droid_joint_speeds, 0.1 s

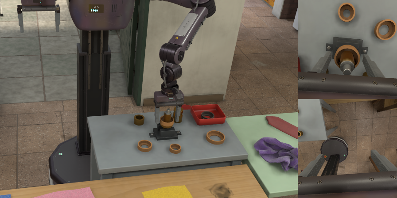R joints -16 146 33 100 -82 53 129, 448 -284 439, 0 0 -100, 0 -100 0, 110. L joints 96 32 -119 83 -61 4 -38, 557 192 76, 9 0 -100, 0 -100 0, 73. Torso joints 802. Base. Camera 1930 -336 1094, -80 26 -53, 26 96 8

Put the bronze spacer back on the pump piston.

[0.00, 0.00, 0.00, 0.00, 0.00, 0.00, 0.00, 0.00, 0.14, -0.20, 0.06, -0.35, -0.49, 0.63, -0.18, 0.33, 0.000, 0.000, 0.000, 0.00]
